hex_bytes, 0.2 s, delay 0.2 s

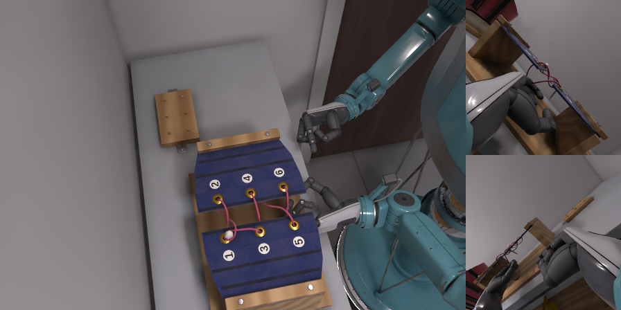R 153 862 540, -21 0 -98, -98 -1 21, 0, tips 21 44 80, 18 47 124, 6 44 74. L 94 839 420, -79 -4 61, 61 0 79, 14, tips 17 -26 106, 17 -68 108, 6 -43 74. Base. Camera 1674, -2 85 52, 100 3 0

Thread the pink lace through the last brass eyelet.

800800800800800800FFF8008008008008008008008008008317C1837800866809DA0800800800800800800800800800800800800
